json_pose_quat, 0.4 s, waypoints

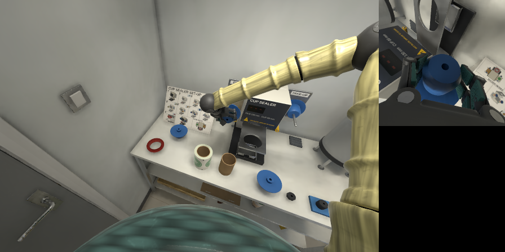R 748 -173 300, 43 -55 -71, 25 83 -50, 73. Base. Camera 131 5 843, 70 5 -72, 7 -100 0
{"arm": {"position": [0.748, -0.173, 0.300], "rotation": [0.253, 0.056, 0.923, -0.284], "gripper": 0.073}, "base": [0.000, 0.000, 0.000]}

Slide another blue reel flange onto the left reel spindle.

{"arm": {"position": [0.758, -0.177, 0.300], "gripper": 0.063}}
